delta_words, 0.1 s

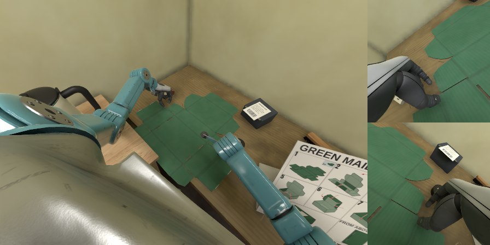R 172 589 286, -16 99 5, 77 9 63, 16, tips 15 25 124, 15 69 126, 6 44 74. L -97 589 575, 5 99 -16, -68 -9 -73, 17, tips 15 -24 124, 15 -69 125, 6 -43 74. Base. Head 38 53. Camera 618, 0 80 60, 100 0 0

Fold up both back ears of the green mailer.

R down 3 tipaway 0 open 1t500500500i500500500m500501500 L up 1 away 1 tipaway 0 open 1t500500500i500500500m500499500 B500500500 E500500
